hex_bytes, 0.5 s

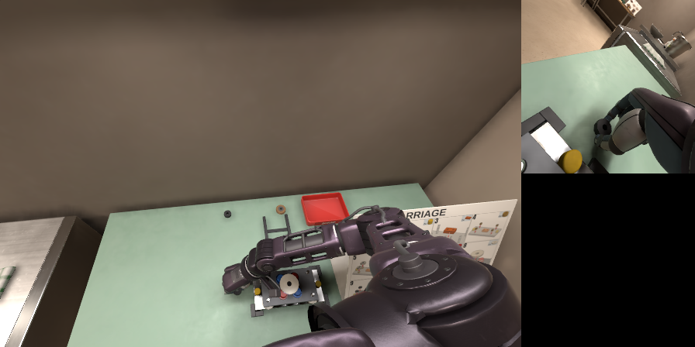R -70 745 161, 0 100 0, -96 0 -28, 11, tips 13 23 104, 13 56 105, 6 37 53, -8 34 48, -18 34 43. Base. Camera 759, 0 78 62, 100 0 0

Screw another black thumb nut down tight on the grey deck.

7F88016D67FE8017F2FFF800800800800800800800800800800800800800800800800800800
